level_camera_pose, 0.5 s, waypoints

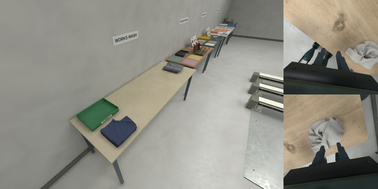R -839 828 -581, -4 100 -3, -64 0 76, 39. L -568 827 -705, -1 100 -6, -98 0 19, 37. Base. Camera 1110, -1 62 78, 100 2 0
R290707105496600497436500576039 L358707074499600494402500519037 B500500500

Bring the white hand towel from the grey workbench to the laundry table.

R280711100497600498451500587037 L347712077500600496401500486037
